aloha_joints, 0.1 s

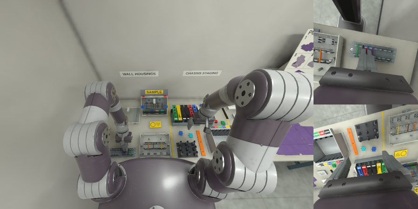R joints 11 3 18 128 0 31 -10, 321 -238 255, 0 0 -100, 0 100 0, 94. L joints 3 32 43 103 -4 27 2, 258 207 73, -42 1 -91, -1 100 2, 4. Torso joints 796. Base. Head 0 52. Camera 17 0 846, 62 0 -78, 0 -100 0
[0.055, 0.554, 0.742, 1.803, -0.071, 0.479, 0.030, 0.04, 0.185, 0.046, 0.320, 2.239, -0.004, 0.536, -0.181, 1.00, 0.796, 0.000, 0.000, 0.000, -0.001, 0.899]

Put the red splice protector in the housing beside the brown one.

[-0.105, 0.537, 0.715, 1.802, 0.098, 0.523, 0.032, 0.00, 0.186, 0.046, 0.320, 2.239, -0.002, 0.536, -0.183, 1.00, 0.796, 0.000, 0.000, 0.001, -0.001, 0.899]
